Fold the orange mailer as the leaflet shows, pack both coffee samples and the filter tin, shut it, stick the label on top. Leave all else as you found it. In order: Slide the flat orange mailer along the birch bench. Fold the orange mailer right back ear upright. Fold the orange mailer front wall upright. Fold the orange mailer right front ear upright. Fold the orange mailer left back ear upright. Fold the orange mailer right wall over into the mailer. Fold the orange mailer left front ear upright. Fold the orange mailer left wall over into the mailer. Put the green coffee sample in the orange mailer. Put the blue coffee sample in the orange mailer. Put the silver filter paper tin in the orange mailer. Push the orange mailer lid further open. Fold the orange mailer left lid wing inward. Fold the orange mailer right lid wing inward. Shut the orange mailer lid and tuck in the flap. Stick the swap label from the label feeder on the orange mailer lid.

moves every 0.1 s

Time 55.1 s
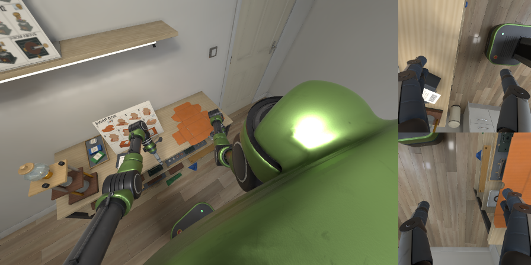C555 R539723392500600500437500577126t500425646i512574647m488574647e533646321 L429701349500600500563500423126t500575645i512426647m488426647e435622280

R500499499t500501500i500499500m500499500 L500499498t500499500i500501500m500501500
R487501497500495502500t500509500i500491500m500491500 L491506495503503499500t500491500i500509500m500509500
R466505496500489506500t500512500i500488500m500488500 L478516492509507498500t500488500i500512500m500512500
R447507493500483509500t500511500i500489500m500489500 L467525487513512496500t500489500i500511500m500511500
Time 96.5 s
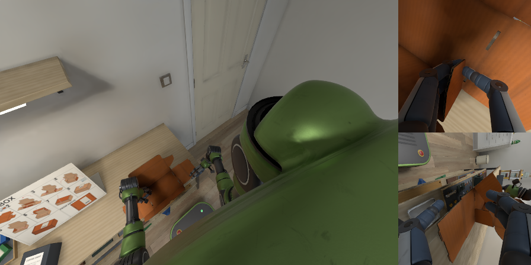C555 R492734326433548444463412469079t500452646i512547647m488547647e536655275 L416737295523595523458531415000t500503642i512489647m488489646e445655222

R483484503512489489500
R490478490517481486500
R493476484521475487500
R494477480524472490500t500499500
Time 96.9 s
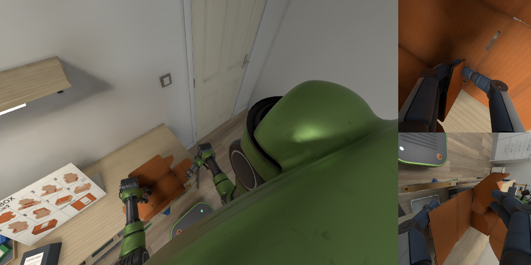C555 R488728325453568443459426446093t500444645i512554646m488554647e540655270 L416737295523595523458531415000t500503642i512489647m488489646e445655222

R495479479527472493500
R496483479528474498500
R498487479529476502500
R499495479535476506500t500501500
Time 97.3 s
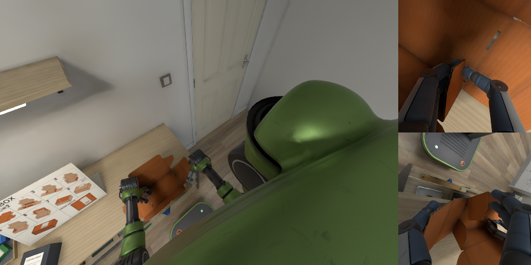C555 R488722318474587459479453414094t500443645i512554646m488554647e553652260 L416737295523595523458531415000t500503642i512489647m488489646e445655222

R501501479542475510500
R500504482542477513500
R497506486537481514500t500501500
R494508490532485515500
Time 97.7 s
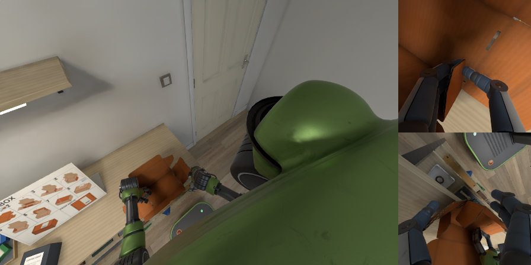C555 R488723313469595498508500400094t500443645i512554646m488554647e578642259 L416737296523595524458531415000t500503642i512489647m488489646e445655223

R490510492530487515500t500501500
R485509495529490515500
R479506498528492514500
R472501501522494510500
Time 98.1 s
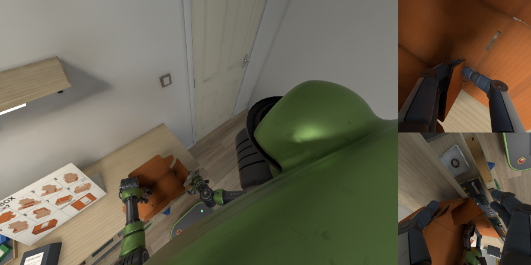C555 R484726311453584525518537409093t500444645i512554646m488554647e586640282 L416737295523595523458531415000t500503642i512489647m488489646e444655222

R468497504514495503500
R468495507506495494500t500501501
R470493509501493487500
R471491511498491483500
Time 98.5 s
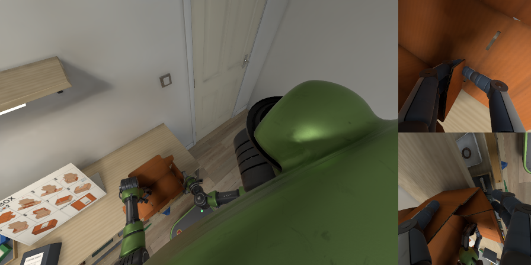C555 R473724313453583532526547416093t500445646i512554646m488555646e579645282 L416737295523595523458531415000t500503642i512489647m488489646e445655222

R473490511497489482500
R476491507499491483500t500499500
R480492502502492485500
R483495497505492487500t500499499
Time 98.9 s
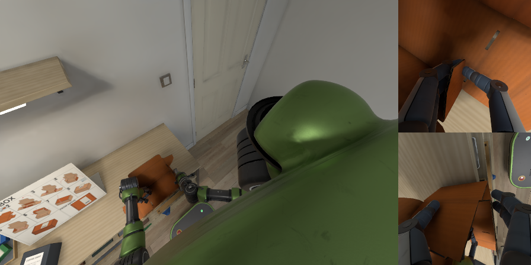C555 R466722316469591526544538419094t500445646i512554646m488557646e571648277 L416737295523595524458531415000t500503642i512489647m488489646e445655222

R483497494505491489500m500497500
R480502491502492489500t500499499m500496500
R480506490498494488500m500496501
R481511491494497486500m500496501
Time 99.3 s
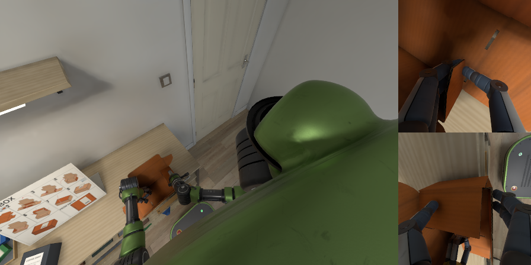C555 R460721313479594527556534424096t500443645i512555646m488556646e563651279 L416737295523595523458531415000t500503642i512489647m488489646e444655222

R484514494491498485500
R489517498488500484500t500502501m500496501
R493520500487501485500
R497526500488503486500
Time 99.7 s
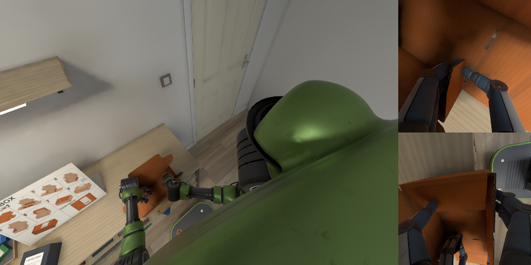C555 R456726312496599515561515422096t500442645i512555646m488555647e552654279 L416737296523594524458531415000t500503642i512489647m488489646e445655222

R501530500491505487500t500503501
R506524503494504491500
R510515507m500500499
R513507508m500502499
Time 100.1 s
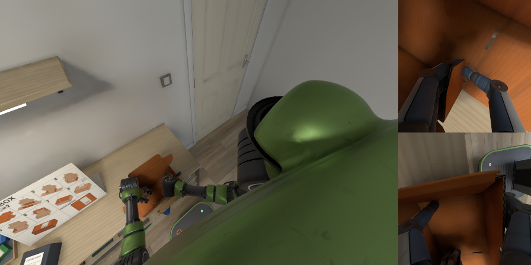C555 R458734312508599507558501419092t500444646i512555646m488552647e545655279 L417737295523594524458532415000t500503642i512489647m488489646e445655222

R513503508
R513501508m500502500
R513499508
R513498508
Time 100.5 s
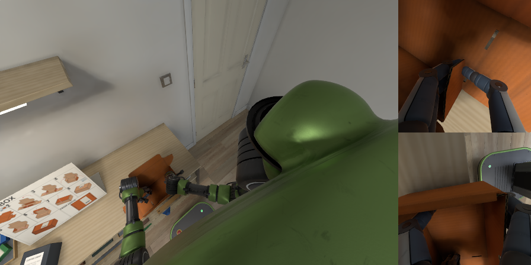C555 R461735315507600506560501420094t500444646i512555646m488555647e548655279 L417737296523594524458532415000t500503642i512488647m488488646e445655222

R512497507
R509497506
hold
hold
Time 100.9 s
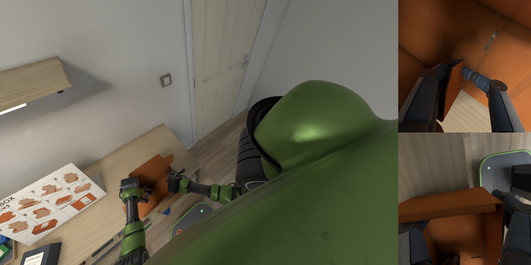C555 R463734316507600506560500420093t500445646i512555646m488555647e550654278 L417737296523594524458532415000t500502642i512488647m488488647e445655222

Rt500500499
R504500502501503500500
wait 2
R504490504495501492500
R503481506490499485500
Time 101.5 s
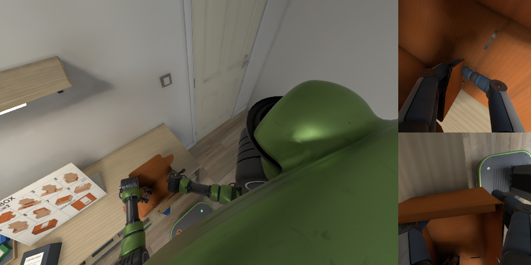C555 R464733316510599504560498420094t500444645i512555646m488555647e549655278 L417737296524594524458532415000t500502642i512488647m488487647e445655222

R500475506487499482500
R498475505487499482500
R497479504490500485500
R497483503492501488500
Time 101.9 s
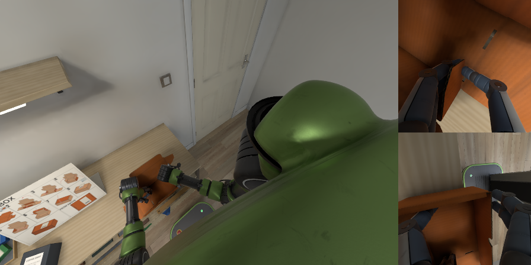C555 R464725317530595489560472425094t500444645i512555646m488555647e537656280 L417737296524594524458532415000t500502642i512488647m488486647e445655222

R498489502496501492500
hold
hold
Rt500500501
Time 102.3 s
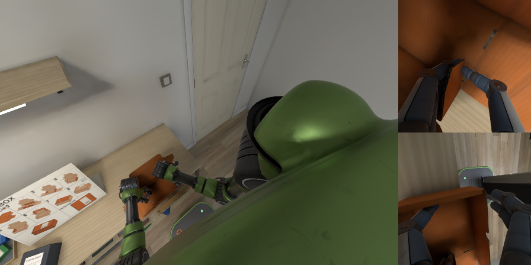C555 R463723317537592485558465426094t500444646i512555646m488555647e533656282 L417737296524594524458532415000t500502642i512488647m488486647e445655222

hold
Rt500505500i500495500m500496500
R499500505499501498500t500511500i500487500m500488500
R497500509497502497500t500511500m500488500
R497500510497502496500t500512500i500489500m500489500
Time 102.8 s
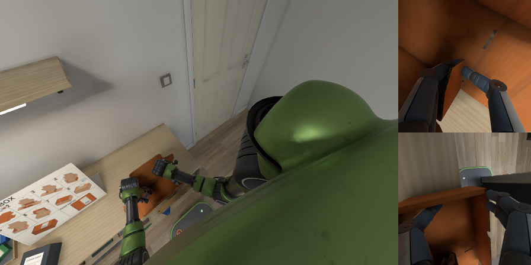C555 R462723318538591483557462427076t500452646i512544646m488545647e531656283 L417737296524594524458532415000t500502642i512488647m488486647e445655222

R498500508497502496500t500505500i500495500m500495500
R499500506498502496500t500504500i500497500m500496500
R500499506498502496500t500500499i500499500m500499500
R499500506497502496500t500506500i500495500m500495500
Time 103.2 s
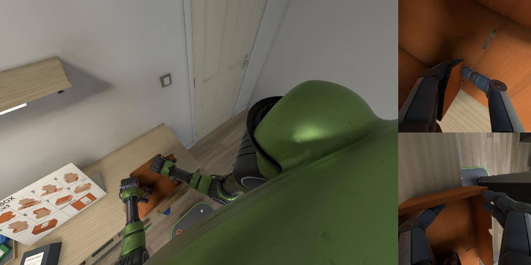C555 R461722320541589479555457428068t500456645i512540646m488540647e527655285 L417737296524594524458532415000t500502642i512488647m488486647e445655222

R499500506497502496500t500513499i500489499m500490499
R500501505t500519497i500486498m500486498
R502502503501502498500t500501500i500504500m500503500
R503504501502502500500t500495501i500508501
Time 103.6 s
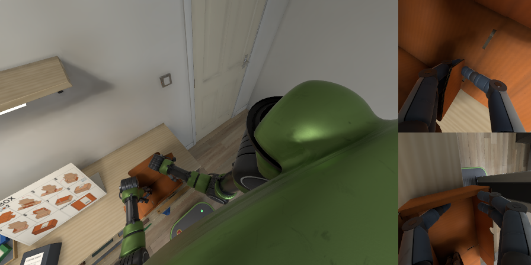C555 R460723321542588477554455428051t500466644i512533646m488533646e524655286 L417737296524594524458532415000t500502642i512488647m488486647e445655222

R504507500503501501500t500491501i500510501
R504509500504501502500t500491501
R504511501504501502500t500491501i500502500
R503512501504501501500t500491501i500500501
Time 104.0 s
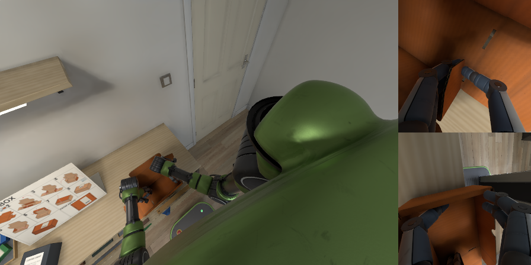C555 R460724321540590480555460427061t500463645i512542645m488539646e526655286 L417737296524594524458532415000t500502642i512488647m488486647e445655222

R504513500503501501500t500491501
R505513500503502501500t500491500
Rt500491500i500496503
Ri500495503
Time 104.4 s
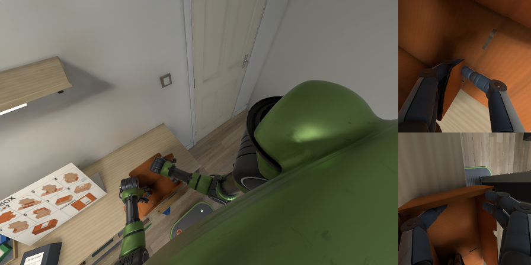C555 R460725321540590481555460427064t500460646i512543645m488539646e525655286 L417737296524594524458533415000t500502642i512488647m488486647e445655222

Ri500494504
Rt500492500i500493504
hold
R505510499t500490500i500494504m500502500
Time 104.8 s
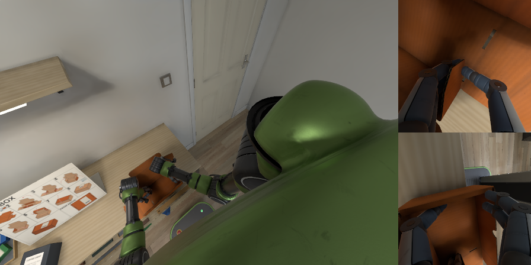C555 R460725321540590481555460427065t500459646i512543646m488539646e525655286 L417737296524594524458533415000t500502642i512488647m488486647e445655222

R503505498t500490499
R501499495m500502500
R497493490
R492489485502501504500t500503500i500497500m500498500
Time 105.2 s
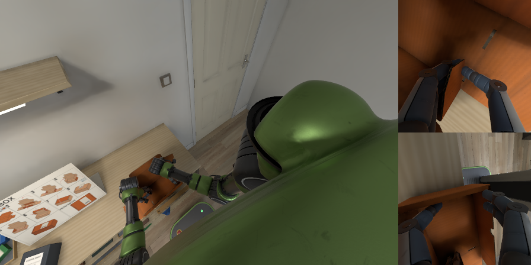C555 R459723319539590481554461426073t500450645i512539649m488541646e526655285 L417737295524594524458532415000t500502642i512488647m488486647e445655221

R488488486501503512500t500512500i500496498m500494500
R488491490500505522500t500519499i500493497m500490499
R489494495499507530500t500502500i500505499m500502500
R490496499498508535500
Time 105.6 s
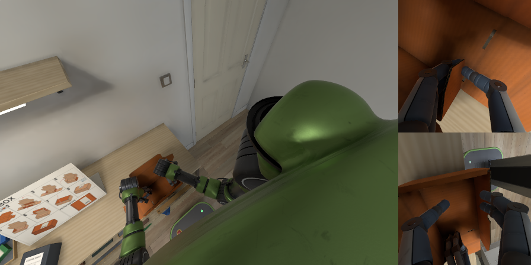C555 R455720315513597480558476422058t500462645i512537647m488537646e535656281 L417737296524594524458532415000t500502642i512488647m488486647e445655222

R490498503499509535500t500493501i500507500
R491503505499509531500
R493517505500507521500
R496532503m500501500
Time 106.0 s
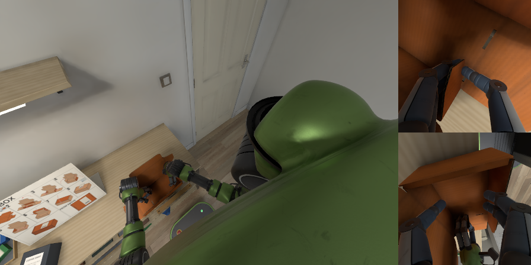C555 R451723317478595479555495417067t500457646i512541647m488541646e547655275 L416737296523594524458532415000t500502642i512488647m488486647e445655222

R498540501
R499539500
R499531500
R499522500
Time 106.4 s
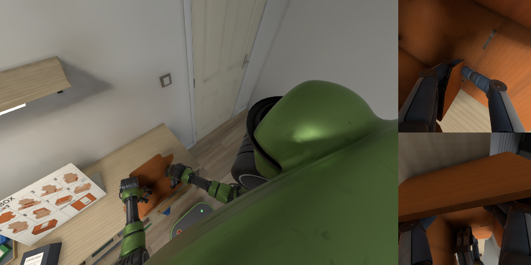C555 R451735317476595479555496417067t500457646i512541646m488541646e546655275 L417737295523594524458532415000t500502642i512488647m488486647e445655222

R500515500
R501512499
R501513499
hold
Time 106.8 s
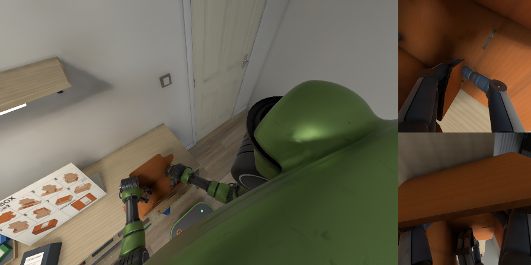C555 R450736318476595480555497417067t500459645i512544645m488541646e545655276 L416737296523594524458532415000t500502642i512488647m488486647e444655223

Ri500497502
hold
Rt500497500i500496502
Rt500497501i500496503 L500509497i500508498m500509498
Ri500495503 L499504496500500501500i500503499m500503499
Rt500497501 L498496495502500503500t500501500i500499500m500499500
Rt500496501 L497486494504500505500t500503500i500498500m500498500
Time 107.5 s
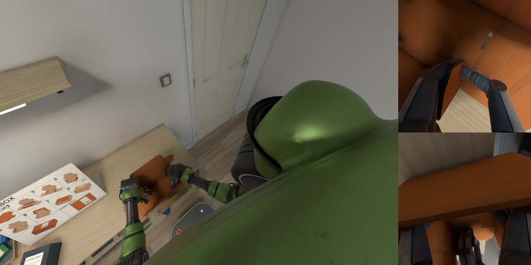C555 R450736318476595480555496417066t500459645i512544646m488541646e545655276 L416737295522594525457533416000t500502642i512487648m488485648e446655220

Ri500494503 L497475494506500506500t500504500i500497500m500497500
Rt500495501i500493502 L495467493506500506500t500504500i500495500m500496500
Rt500494501 L495463491505500505500t500516502i500489499m500490499
Ri500493502 L495462486504500503500t500524503i500483499m500483499
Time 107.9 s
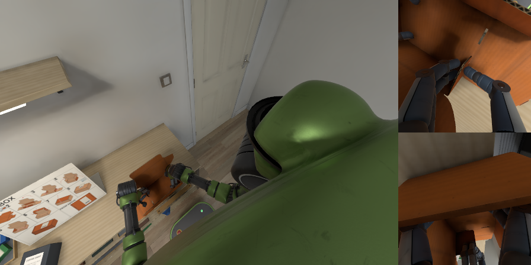C555 R450736318477595480555496417066t500459646i512543647m488541646e545655276 L415726292515594532455535418012t500510643i512482648m488480648e449656212

Rt500494500i500493502 L498465478504499501500t500528502i500480499m500480499
Ri500492502 L507474457508493498500t500520501m500487499
L518484438513486495500t500512500
Rt500493500 L527497435517480493500
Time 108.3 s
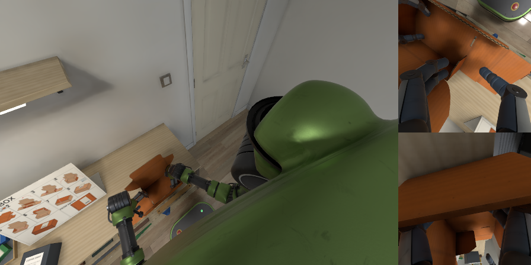C555 R450736317477595479555495417067t500459645i512543647m488541646e545655276 L417716279513590542462543419057t500537645i512463647m488462647e459654195

Rt500493501 L531507449521478491500
Ri500492501 L527520477524478491500
L518527501526479491500
L505522512519485494500
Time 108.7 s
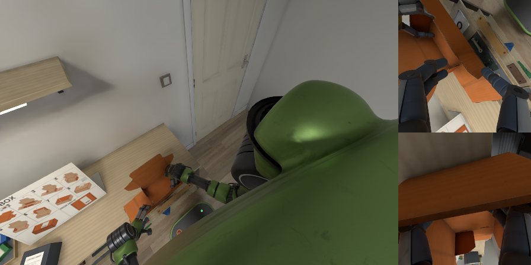C555 R450736318477595480555496417068t500456645i512541647m488541646e544655277 L426720268508573568488568428060t500539645i512462647m488462646e476646179

L493512513509493496500
L486503514503502499500
L483501517500507499500
L485500521500512500500
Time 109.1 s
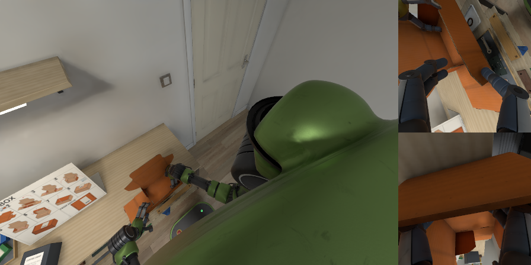C555 R450736318477595480555496417067t500457646i512542647m488541646e545655277 L423723273508566574493575434060t500539645i512462647m488462646e476647183

L487499525499516500500
L492499528499519500500
L498499530500521500500t500500501
L505500530500523500500
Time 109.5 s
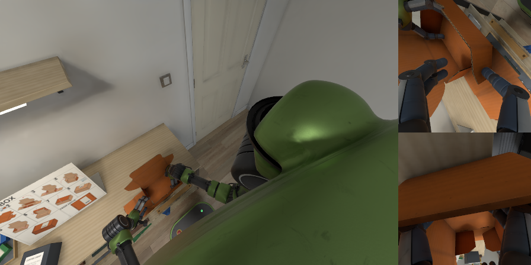C555 R450736318477595480555496417067t500457646i512542647m488541646e545655277 L421722281524567571479574437061t500540645i512462647m488462646e468652192

L511500527500525500500
L517501523500526500500t500499500
L521501519500524500500t500498500
L523501514500519500500
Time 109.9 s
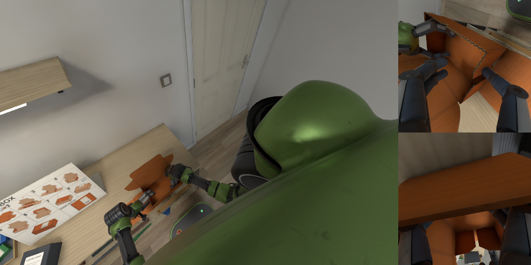C555 R450736318477595480555496417067t500457646i512542647m488541646e545655276 L427722289544567560460574446061t500540646i512462647m488462646e460654198

L524501510500513499500
L523502504500508499500
L521502501500506499500
Ri500492501 L517501498
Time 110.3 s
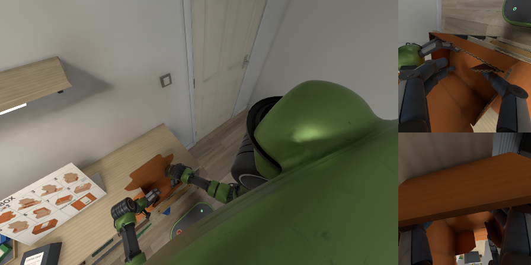C555 R450736318477595480555496417067t500457646i512542647m488541646e545655276 L436722291551567554453574452060t500539646i512462647m488462646e458654197

L514501497t500498499
L508501498
L502501500500500500500
L489500504500499500500
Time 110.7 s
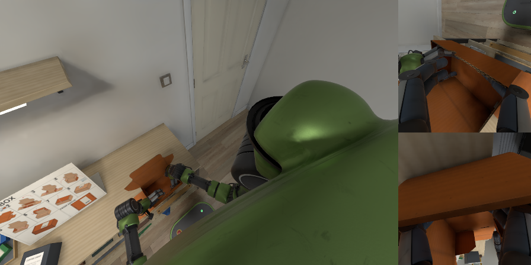C555 R450736318476595480555496417067t500457646i512542646m488541646e545655276 L440722290552567553453574453060t500539645i512462647m488462646e459654195

Rt500494500 L478500506500497500500t500499500
L469500503499493500500
L466500497499489500500t500501500
L468501489499482500500
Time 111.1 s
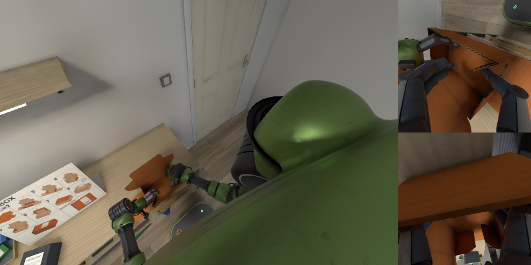C555 R450736318477595480555496417067t500457645i512542646m488541646e545655276 L431722290548567556456574449059t500538645i512462647m488462646e459654198

L471500483500476500500
R501513499 L478501479500473500500
Ri500491501 L484501479500475500500
L491501486500484500500
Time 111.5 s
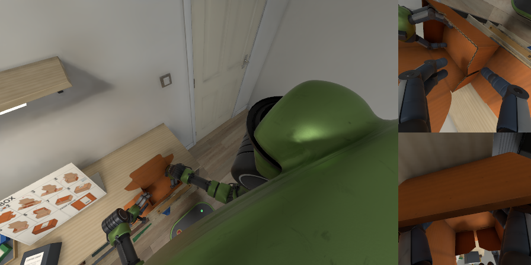C555 R450736318477595480555496417067t500457645i512542646m488541646e545655276 L422722284530567568473574439059t500538645i512462647m488462646e465653194

hold
Rt500495501 L498501500500498500500
Ri500492502
hold
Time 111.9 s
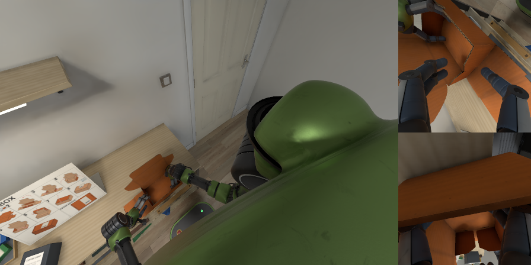C555 R450736318477595480555496417067t500457645i512542646m488541646e545655276 L421722282525567570477575437059t500538645i512462647m488462646e467652193

L499501501
hold
L498501502
L498502503
Rt500495501
hold
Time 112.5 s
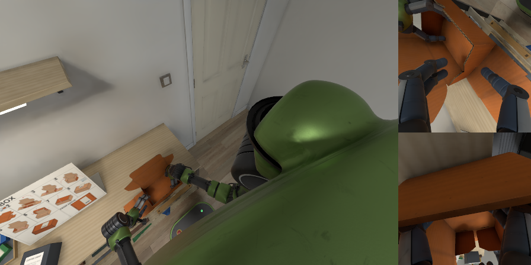C555 R450736318477595480555496417067t500457645i512542646m488541646e545655276 L421722282525567570477575437059t500538645i512462647m488462646e467652193

hold
L498504487499507495500t500505500i500496500m500496500
L497507472499515490500t500513500i500488500m500488500
L496510462501521487500t500517500i500484500m500484500
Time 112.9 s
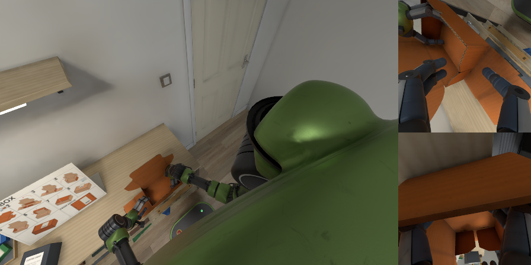C555 R450736318476595480555496417067t500457646i512542647m488541646e545655276 L420724278533566568476575438068t500543645i512458647m488458647e467653196

L494512460504522487500i500487500m500487500
L490516461508521490500t500507500
L485520463511520494500
L480523466514519499500
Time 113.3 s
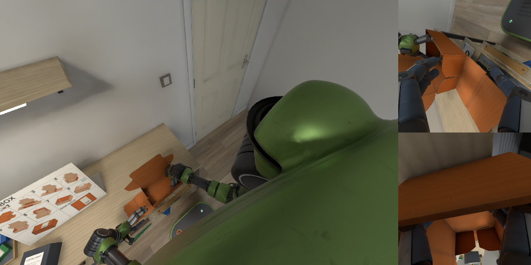C555 R450736318476595480555496417067t500457646i512542647m488541646e545655276 L418728263558554561472583452093t500556645i512446647m488446647e464654205

L476522472514517502500
Rt500495500 L474515493509511503500
L476506514503507504500
L486494521495508508500
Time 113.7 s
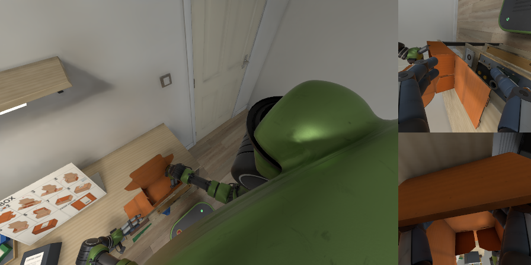C555 R450736318477595480555496417067t500457646i512542647m488541646e545655276 L410734259566548558464588469094t500556645i512445647m488445647e454656211

L500485516490512514500
L511478509489519520500
Ri500491501 L517476505490525523500
L519477503494528526500
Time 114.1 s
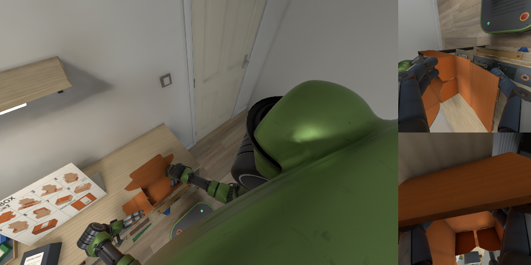C555 R450736318477595480555496417067t500457645i512542647m488541646e545655276 L412728262564568537440574469094t500557645i512445647m488445647e459655206

L520480502497528527500
L521483501502526528500t500499501
L521488500507524528500
L522495498513525534500
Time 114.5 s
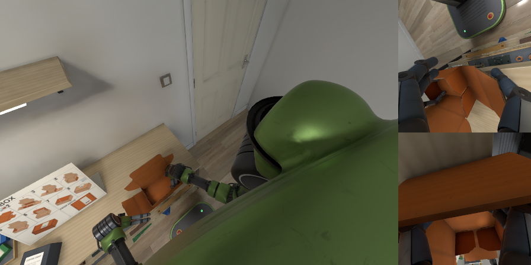C555 R450736318477595480555496417067t500457645i512542646m488541646e545655276 L419722262545587519412547494095t500557646i512445647m488445647e469652192

L522501497517526540500t500498500
L518504500518522539500
L513505503518516532500
Rt500496501 L510506506518512527500
